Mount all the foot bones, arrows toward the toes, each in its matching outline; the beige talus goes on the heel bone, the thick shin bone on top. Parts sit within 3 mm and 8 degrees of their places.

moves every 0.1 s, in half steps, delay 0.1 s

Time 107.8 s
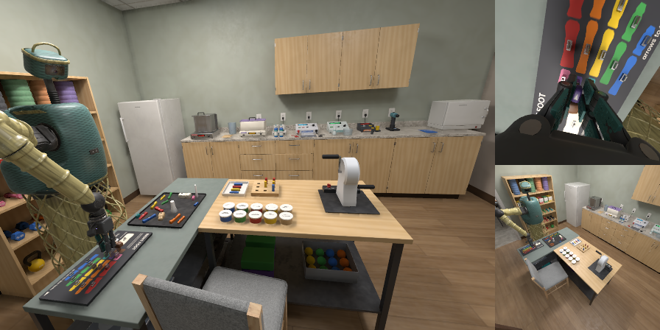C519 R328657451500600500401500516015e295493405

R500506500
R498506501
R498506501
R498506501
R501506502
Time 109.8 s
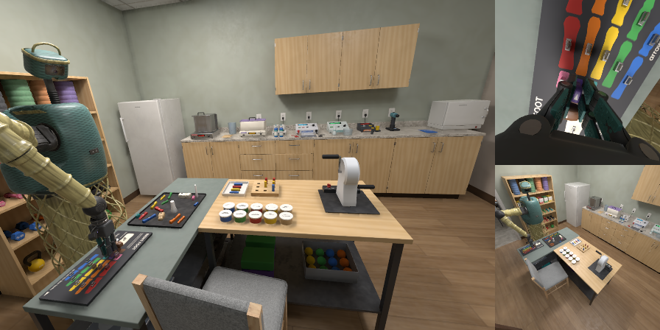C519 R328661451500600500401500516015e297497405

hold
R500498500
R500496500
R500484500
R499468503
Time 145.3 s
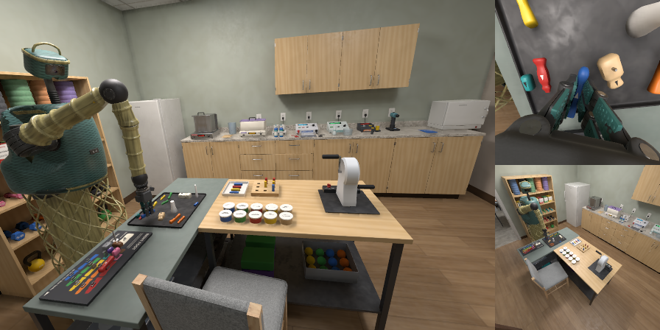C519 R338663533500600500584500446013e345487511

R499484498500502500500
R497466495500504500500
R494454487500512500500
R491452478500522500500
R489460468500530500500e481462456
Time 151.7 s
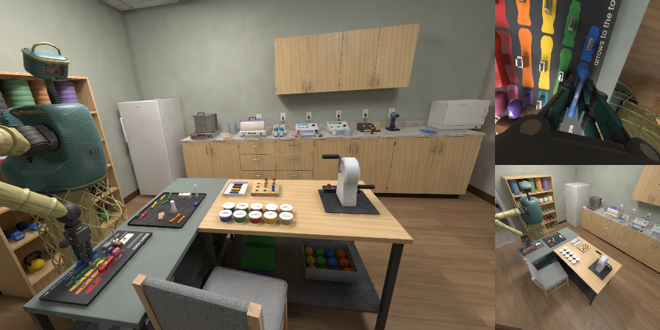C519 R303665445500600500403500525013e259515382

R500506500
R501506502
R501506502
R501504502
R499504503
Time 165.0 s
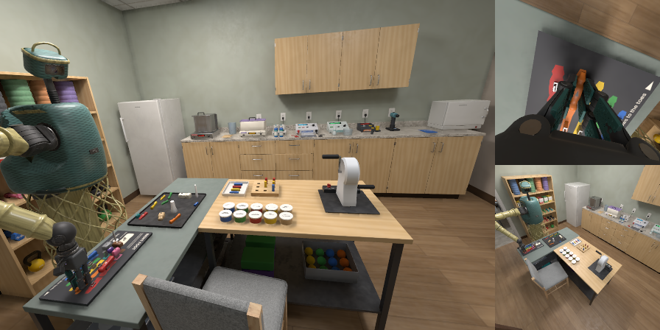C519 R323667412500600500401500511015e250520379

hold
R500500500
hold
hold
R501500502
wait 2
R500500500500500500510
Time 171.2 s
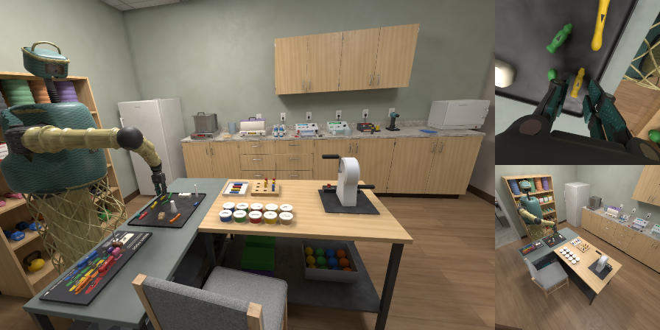C519 R332664601500600500401500514032e356542503

R499530498
R500522500
R500512500
R500506500
hold
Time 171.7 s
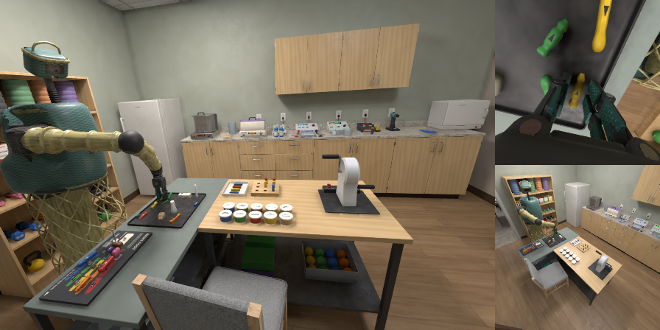C519 R331671601500600500401500516032e356546504

hold
R500498500500500500474
hold
hold
hold
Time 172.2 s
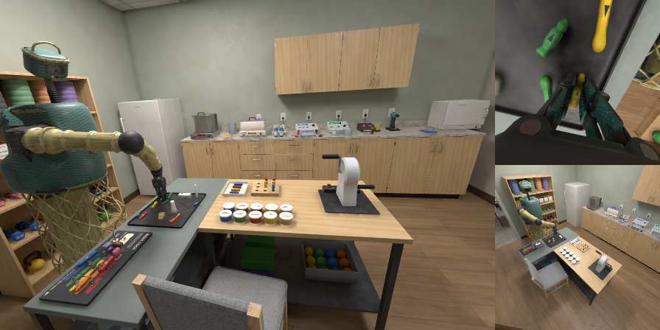C519 R331671600500600500401500516015e355547504

R500498500
R500490500
R500478500
R500470500
R498466501
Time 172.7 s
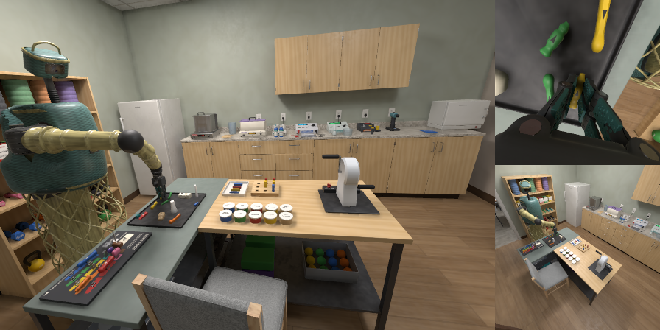C519 R331668600500600500401500516015e356545503

R500472500
R500482500
R498492501
hold
R500498500
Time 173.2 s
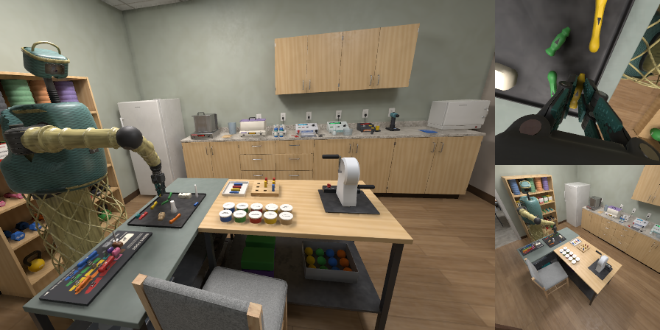C519 R331663600500600500401500516015e356540502

hold
R500498500
R498484496
R498468487
R498458465
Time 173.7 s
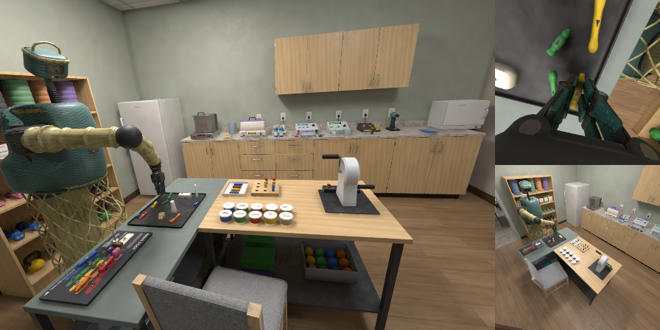C519 R331660600500600500401500516015e356539501

R495454440
R494460416e491460418
R494472401e485468407
R491482395e481474402
R491488395
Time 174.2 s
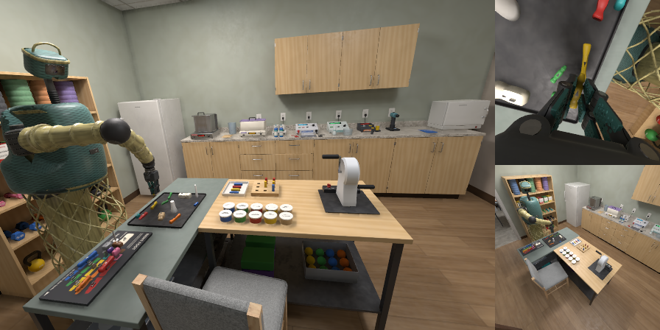C519 R330650579500600501401500516015e354529483

R493496394
R493500394
R492500393
R493498394e457484403
R491500395
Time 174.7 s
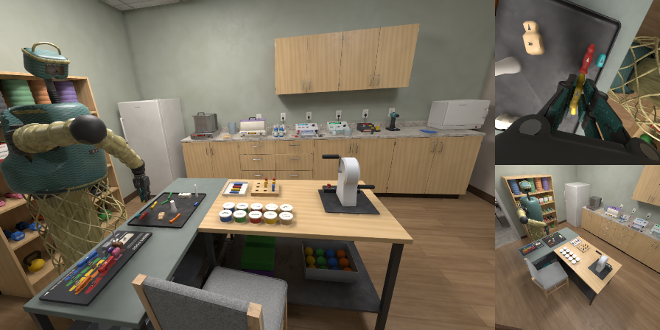C519 R327649550500600501401500516015e345522456

R492500393
R492500393
R493500394e435482409
R491500395e429486410
R491500395
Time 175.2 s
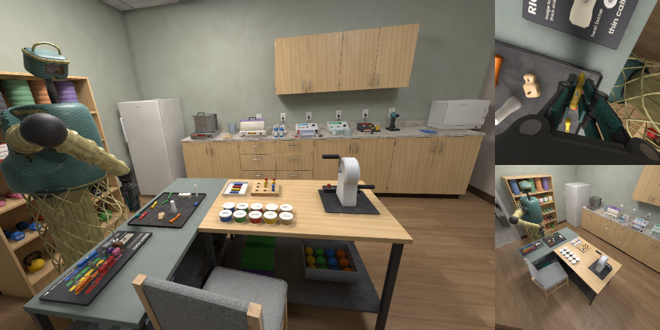C519 R324649520500600501401500516015e328517428

R491500395
R493498394
R493498394e410480426
R492500393e406484430
R492500393e401488435
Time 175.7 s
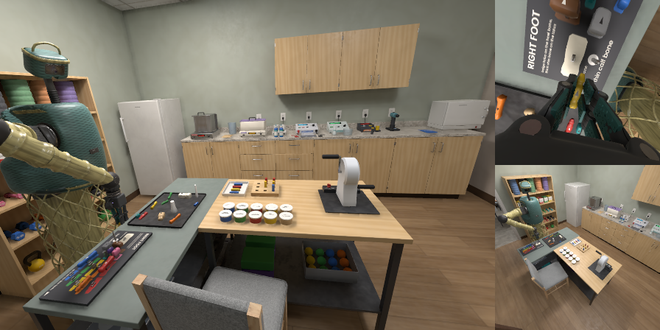C519 R321649491500600501401500516015e304511405

R493500394e399490440
R491498395e398490446
R491498395e399492454
R493500394e399496458
R495500394e403504465
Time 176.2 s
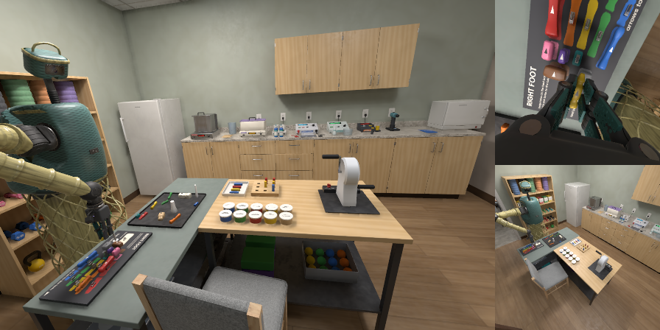C519 R319649462500600502401500516015e274509388

R494502392e402506468
R492504393e407512474
R492510393e413516478
R494514396496502500500e428522484
R494526402e445520487
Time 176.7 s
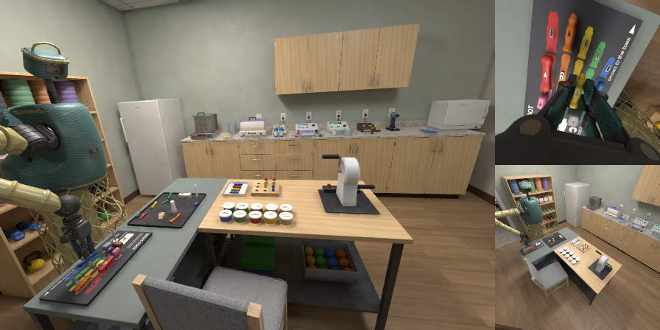C519 R316651432501600502401500516015e246512379

R495536413e467518492
R497538439e489518496
R498536465e504520498
R499528485498500501500
R500516496
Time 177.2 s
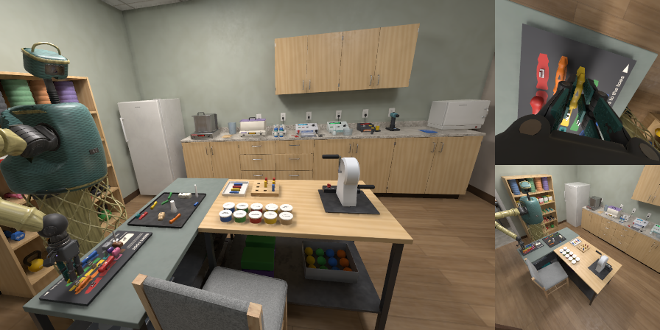C519 R315661415500600500401500517015e238518377

R501508502
hold
hold
R500498500
hold
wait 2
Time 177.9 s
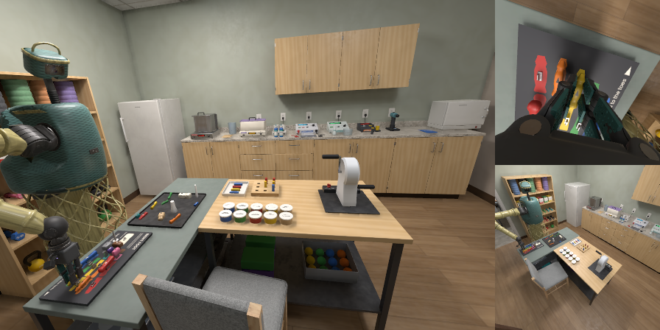C519 R315662415500600500401500516015e240519377

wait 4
R501500502
R501502502
R499504503
R499506503
R501506502
R500504500
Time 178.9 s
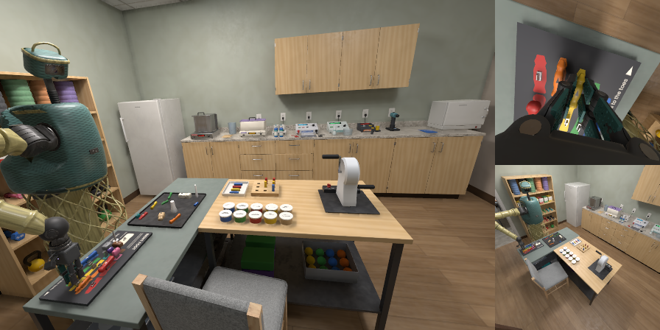C519 R315664415500600500401500516015e241519377

R498504501
R498504501
R501504502
R501506502
R501506502
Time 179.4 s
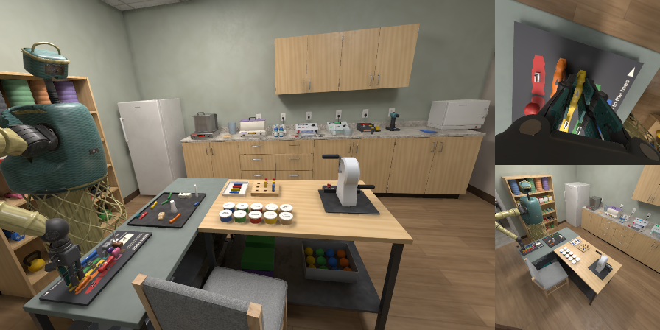C519 R315665415500600500401500516015e242519378

R501506502
R501504502
R501504502
R501504502
hold
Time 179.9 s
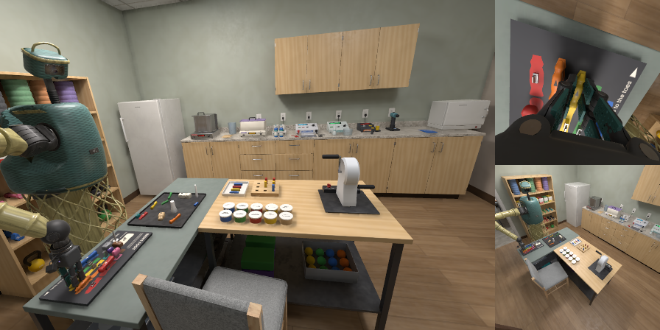C519 R315667415500600500401500516015e244519378

R501500502
hold
hold
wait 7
R501500502500500500510
hold
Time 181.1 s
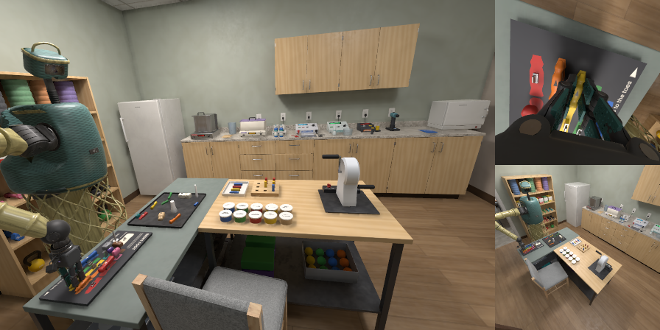C519 R315667415500600500401500516015e244519378

hold
R498498501
R498496501
R500482500
R502464504
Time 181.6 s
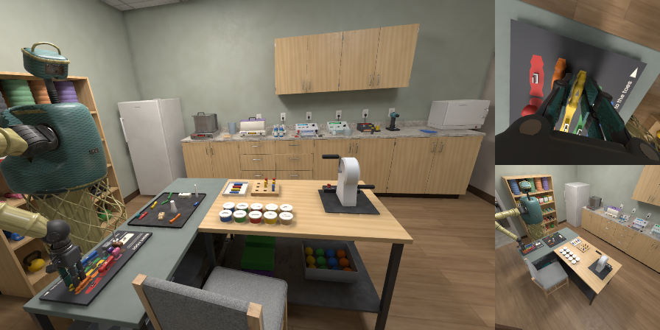C519 R315667415500600500401500516025e244519378

R503446519
R503438538500502500500
R510446566500506500500e512476505
R515458590498508501500e547478510
R515474604498508501500
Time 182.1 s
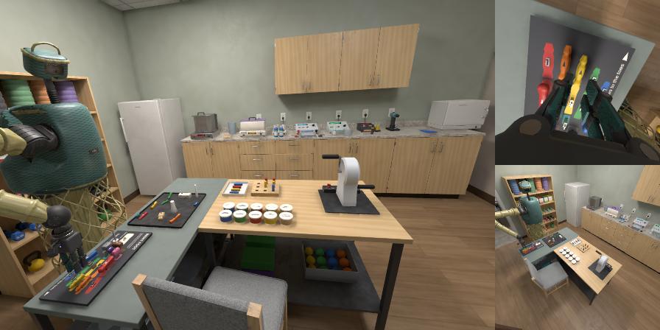C519 R316653424501600500402501518025e240514378

R517484607500508500500
R516490610502508499500
R517494612503508501500
R516498610503508501500
R516500610502508499507e599506538
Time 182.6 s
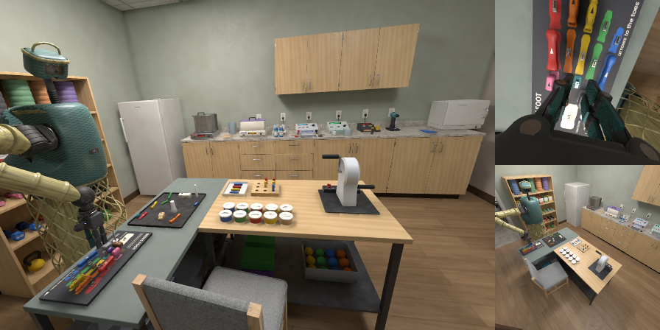C519 R321649453500600499404500526025e266508385

R517500607502508499500
R517500607502508499500
R518498609504508498500
R516498610504508498500
R516500610502510499500e593522566
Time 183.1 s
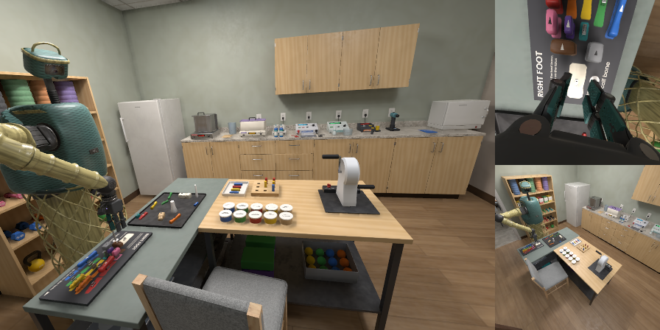C519 R326649482500600499406500534032e296509399

R516500610502510499500
R517500607502508499500
R518500609502508499500
R518500609502508499500e575522581
R517500607502508499500e568524580
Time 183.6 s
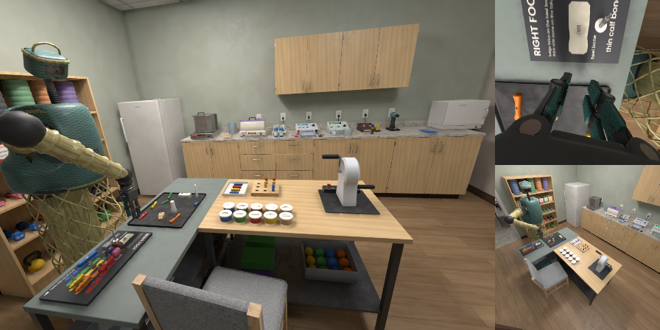C519 R331649512500600499409500542032e322514421

R517500607502508499500e565522586
R517500607502508499500e560520591
R515500608502508499500e555522593
R517500607502508499500e549524590
R515504608500508500500
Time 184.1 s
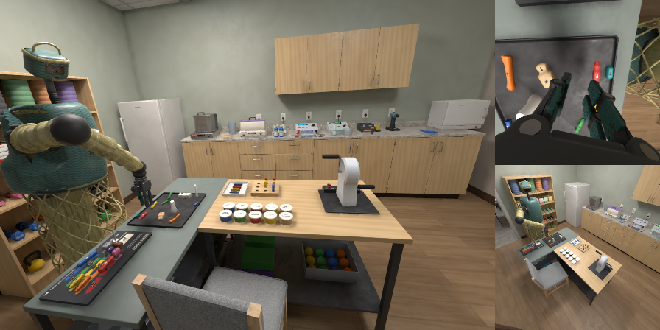C519 R336649542500600500413500549032e340520446

R517510607500508500500
R514518607502508499500
R514524600502508499500
R512536583502506499500
R511542564502506499500e515550557
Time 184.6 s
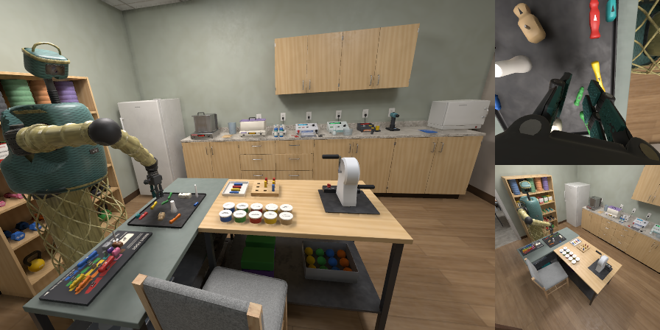C519 R340653571500600499417500556032e351528473

R507540537
R503532516
R500522504
R500512500
R500506500
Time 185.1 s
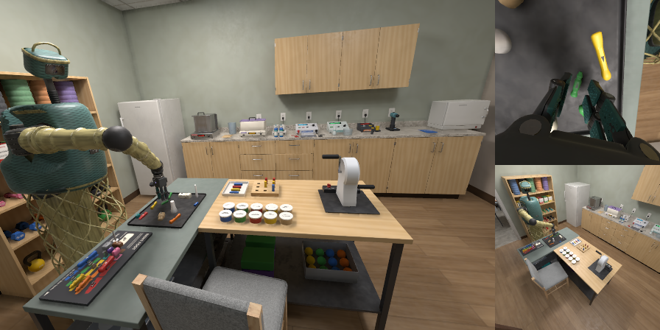C519 R342662581500600500418500558032e354537482

hold
hold
hold
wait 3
R500514500
R501528502
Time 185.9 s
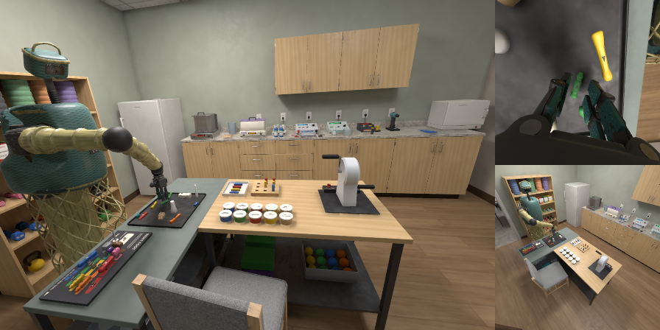C519 R342663581500600500418500558032e354538482

R499532503
R500530500
R500522500
R500514500
hold
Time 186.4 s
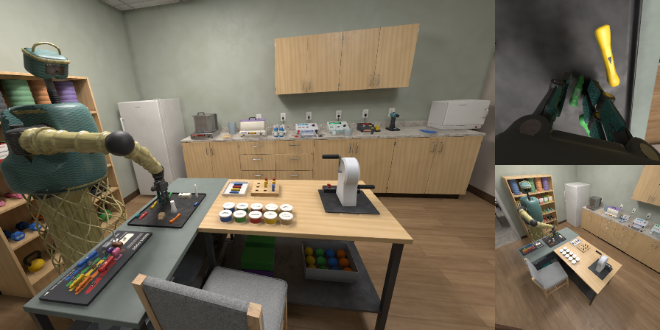C519 R342670581500600500418500558032e354543484

hold
R498498501500502500468
hold
R500500500500500500500
hold
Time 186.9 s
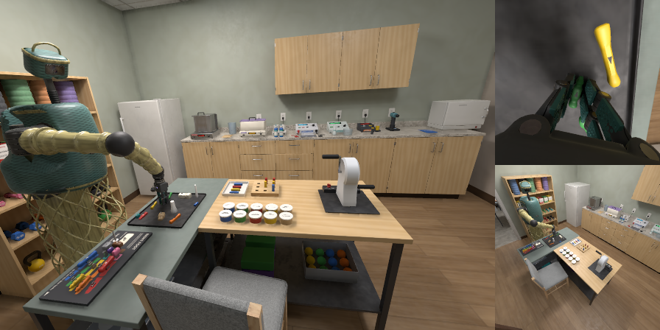C519 R342671581500600500419500558014e354544484

R500498500
R500488500
R500478500
R500470500
R500468500
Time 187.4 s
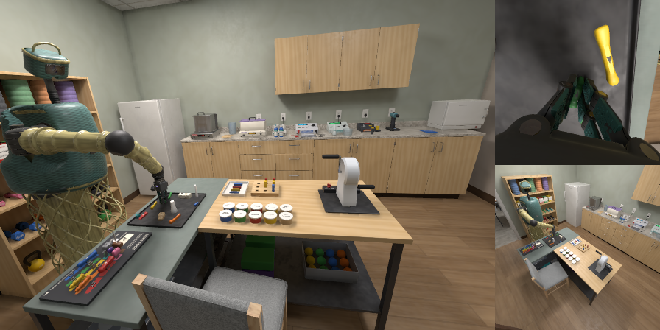C519 R342669581500600500419500558014e354542484

R500472500
R498480501
R498490501
hold
hold
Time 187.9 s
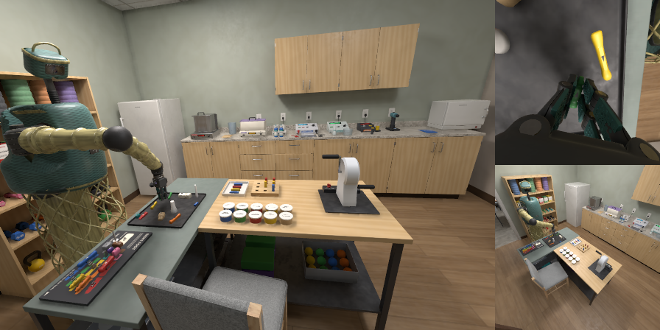C519 R342662581500600500419500558014e354537483

R500484496
R498468487
R492456466500496500500
R486454440500494500500e484462436
R483460415500494500500
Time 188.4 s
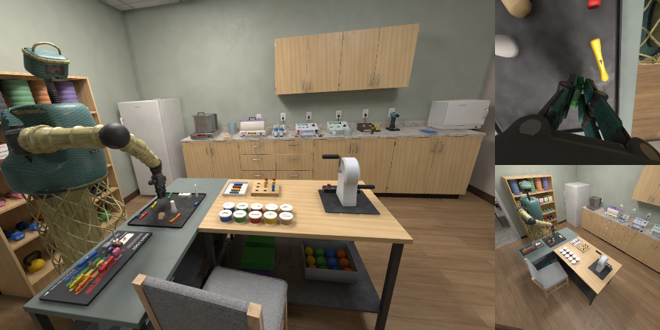C519 R341656578500600500418500557014e353532478

R480472401498494501500
R478482395498492501500
R478490395498492501500
R479494394498492501500e456482406
R479498394499492503500e451484404
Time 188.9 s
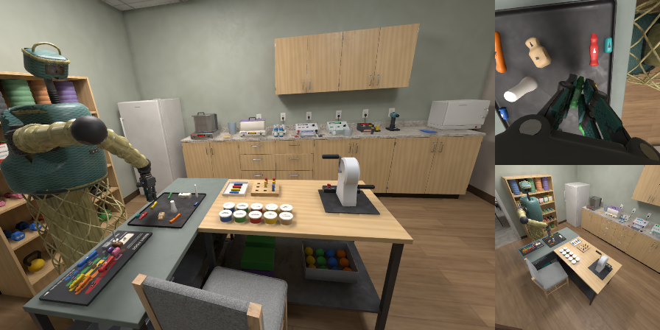C519 R335649551501600500414500552014e344522454

R479500394500492500500
R478500395500492500500
R478500395498494501500
R479500394498494501500e429480410
R479500394498492501500e424482413
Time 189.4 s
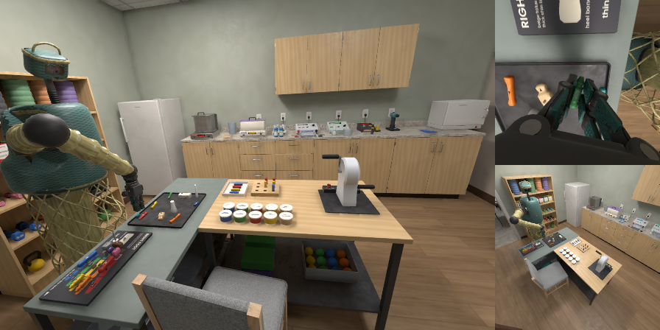C519 R329649522500600501411500545014e328517427

R477500393498492501500e417484418
R478500395498492501500
R478500395498492501500
R478498395498492501500
R479500394498492501500e399486434
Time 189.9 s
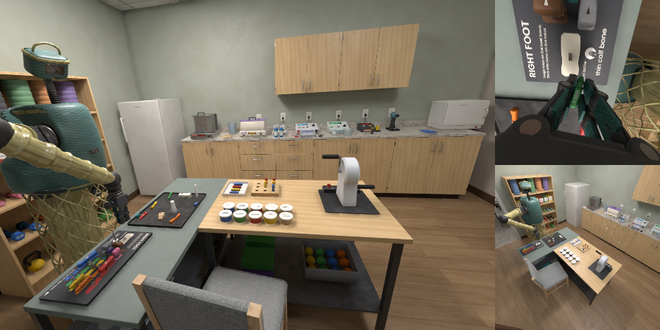C519 R322649493500600501408500538014e303512404

R479500394497494499500e394490438
R478500393496494500500e392490444
R479498394496492502500
R479498394498492501500
R478502393498492501500
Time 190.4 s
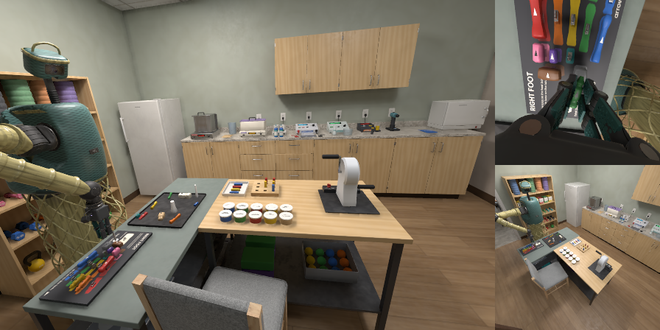C519 R316649463500600501405500531014e272509387

R478504393496492502500e388506466
R480510392496494502500e396512473
R480516396496494502500e437482491
R481526402496492502500e485458505
R486534413496494502500e498474505
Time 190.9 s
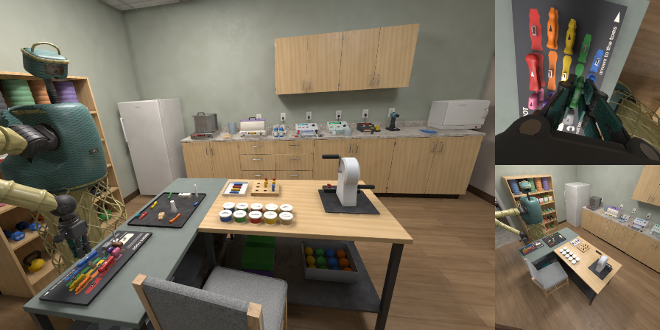C519 R309652435500600501403500524014e243509379

R490538438498496501500
R493536463497498499500
R496528482
R500518496
R502508499
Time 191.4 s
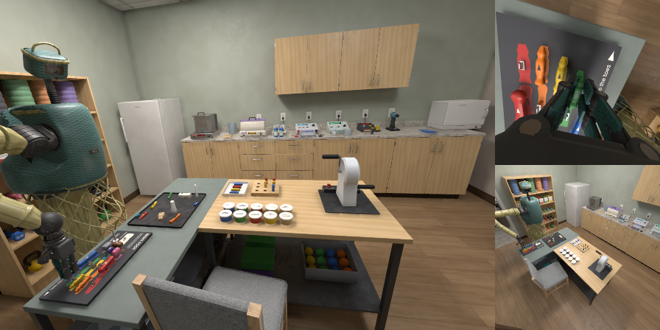C519 R306661420500600500402500521014e243510379

R501502502500500500500
R499498503
hold
hold
hold
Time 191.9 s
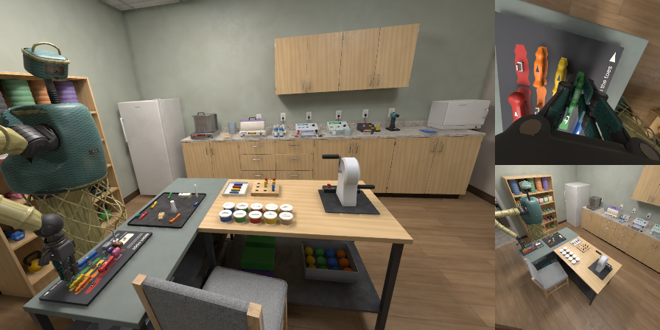C519 R306662420500600500402500521014e243511379

hold
hold
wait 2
R501502502
R502504504
R501506502
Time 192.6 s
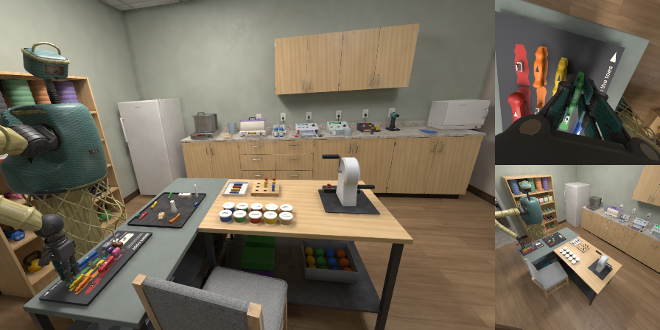C519 R306663420500600500402500521014e243511379

R501508502
R499508503
R498506501
R500504500
R501504502
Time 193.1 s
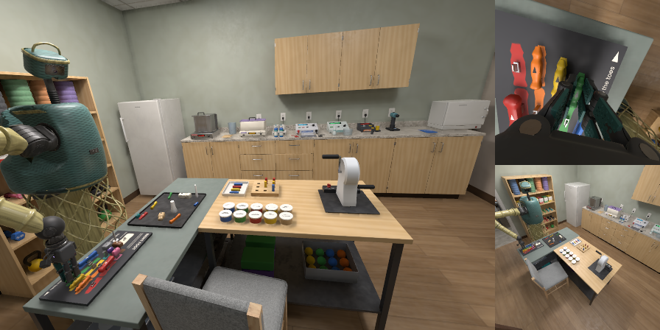C519 R306665420500600500402500521014e244513379

R501504502
R501504502
R501506502
R501506502
hold
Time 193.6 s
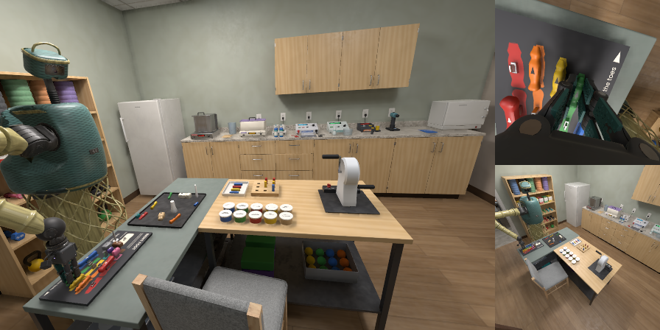C519 R306667420500600500402500521014e245514379

R501500502
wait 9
R501500502500500500510
hold
hold
hold
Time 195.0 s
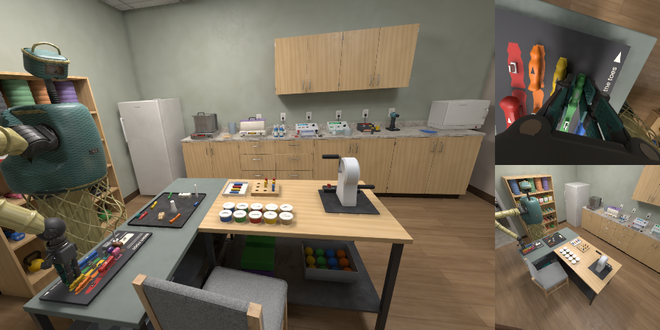C519 R307667420500600500402500521024e245514379

R498496501
R498484501
R501470502
R509456513
R516450528
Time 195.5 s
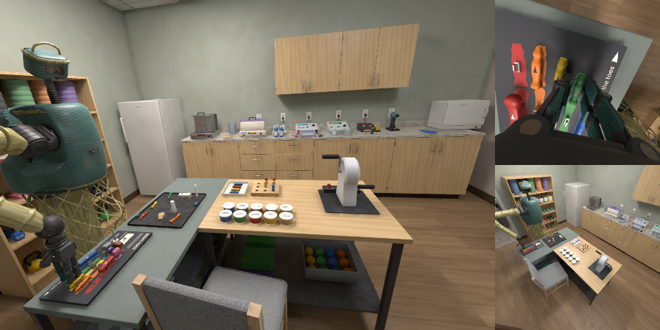C519 R307664420500600500402500521025e244511379

R530456552e524480508
R543464575500502500500
R552476584
R556486591
R557492593502502499500
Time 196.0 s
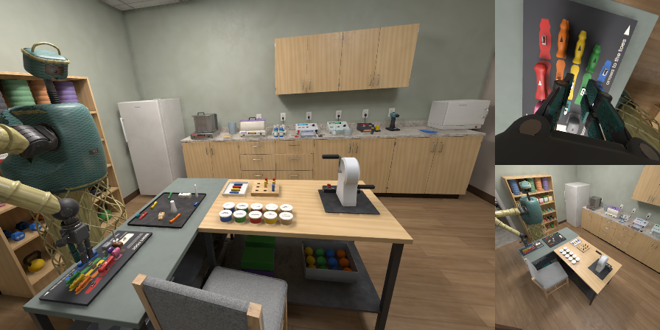C519 R316653435500600499402500522025e255506383

R555494593
R555498593502502499500
R555500593e602502550
R557500593502502499500e598506554
R557498593e593504557
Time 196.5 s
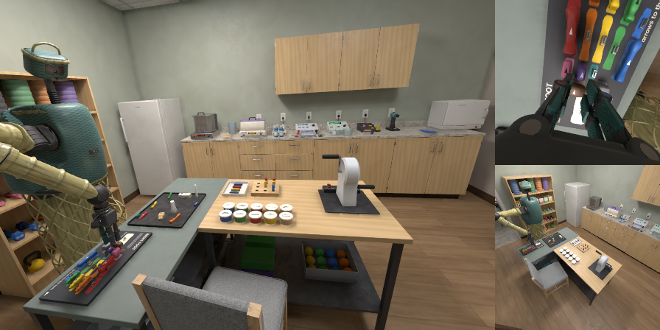C519 R331652460500600499403500523025e286504395

R557498593502502499500e587506560
R556500591
R557500593502502499500
R557500593
R556500591
